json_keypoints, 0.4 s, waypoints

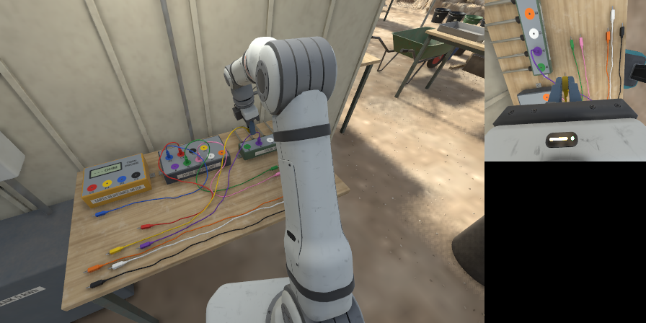R 649 45 222, 4 -22 -97, -97 -26 2, 12. Base. Camera 4 142 732, 69 -7 -72, -9 -100 0
{"arm": {"points": [644.3, 72.0, 339.4, 664.7, 49.6, 222.2, 633.8, 41.3, 222.8]}, "base": [0.0, 0.0, 0.000]}

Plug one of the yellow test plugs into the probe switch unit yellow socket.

{"arm": {"points": [726.0, 160.1, 353.1, 728.3, 182.3, 234.8, 709.2, 176.5, 235.0]}, "base": [0.1, 0.0, 0.000]}
